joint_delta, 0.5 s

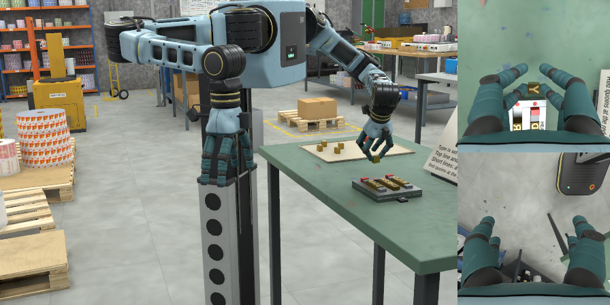R joints 91 147 -102 138 -99 83 82, 151 -481 1071, 0 0 -100, 0 100 0, 112, tips 19 -66 131, 19 66 131, -19 66 131, -19 -66 131. L joints 41 45 -77 117 55 -111 -65, 294 218 947, -22 38 -90, 73 68 11, 16, tips 19 16 132, 19 -16 131, -19 -16 131, -19 17 132. Torso joints 856. Base. Camera 627 -1361 1369, -46 85 -25, 88 46 -4

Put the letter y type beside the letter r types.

R500501500501500500500500t500500500i500500500m500500500r500500500 L647329348361589557586499t500500500i500500500m500508497r500490496 B500500500
